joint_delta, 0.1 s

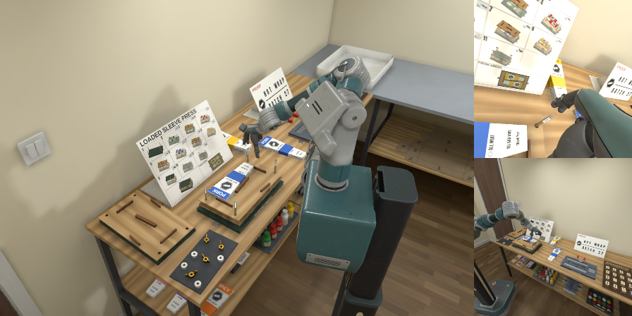R joints 23 118 -54 123 -128 45 -84, 351 -511 167, 1 4 -100, 62 -79 -2, 94, tips 15 -7 124, 24 102 126, 6 101 125, -10 40 65, -21 39 59. Torso joints 714. Base. Camera 112 685 1062, 19 -77 -61, -97 -24 0

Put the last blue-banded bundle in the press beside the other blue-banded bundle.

R497509482452532515529501t500499500i500499500m500500500r500500501l500500500 B500500500
